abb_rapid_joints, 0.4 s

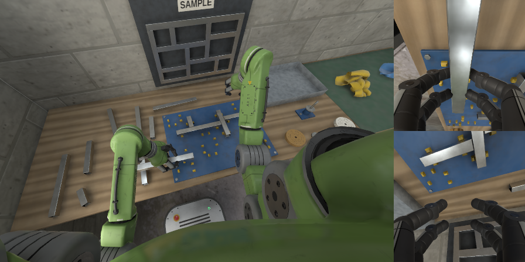R joints 16 -9 72 70 131 134 41, 586 -335 179, 44 -13 -89, 27 96 0, 35, tips 18 -25 146, 18 26 146, -18 25 146, -18 -25 146. L joints -16 -58 88 85 72 -135 -107, 355 30 74, -1 -37 -93, 100 -2 0, 19, tips 18 17 145, 18 -17 145, -18 -17 145, -18 17 145. Torso joints 675. Base. Camera 125 -18 680, 49 -13 -86, -25 -97 0
T_ROB_R: MoveAbsJ [15.8,-8.5,72.3,69.8,130.6,133.8,40.8], vmax, fine, tool0;
T_ROB_R: g_MoveTo 34.6;
T_ROB_R: Set_thumb [18.3,-25.0,146.2];
T_ROB_R: Set_index [18.4,25.6,146.1];
T_ROB_R: Set_middle [-18.4,25.2,146.3];
T_ROB_R: Set_ring [-18.4,-25.2,146.0];
T_ROB_L: MoveAbsJ [-16.0,-58.2,88.0,84.7,72.3,-135.1,-107.0], vmax, fine, tool0;
T_ROB_L: g_MoveTo 18.6;
T_ROB_L: Set_thumb [18.2,17.3,145.1];
T_ROB_L: Set_index [18.4,-17.3,145.0];
T_ROB_L: Set_middle [-18.4,-17.5,145.1];
T_ROB_L: Set_ring [-18.4,17.0,145.4];
Set_torso [675.3];
Set_base [0.0,0.0,0.0];

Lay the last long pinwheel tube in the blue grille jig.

T_ROB_R: MoveAbsJ [16.2,-8.1,71.9,69.6,131.2,133.4,40.8], vmax, fine, tool0;
T_ROB_R: g_MoveTo 34.2;
T_ROB_R: Set_thumb [18.3,-25.1,146.2];
T_ROB_R: Set_index [18.4,24.9,146.0];
T_ROB_R: Set_middle [-18.4,25.6,146.2];
T_ROB_R: Set_ring [-18.4,-25.3,146.0];
T_ROB_L: MoveAbsJ [-16.6,-57.7,88.2,84.1,72.0,-135.1,-106.5], vmax, fine, tool0;
T_ROB_L: g_MoveTo 3.9;
T_ROB_L: Set_thumb [18.2,-3.1,135.1];
T_ROB_L: Set_index [18.4,13.7,129.1];
T_ROB_L: Set_middle [-18.4,14.4,128.2];
T_ROB_L: Set_ring [-18.4,-15.7,127.6];
Set_base [4.7,-21.8,0.0];
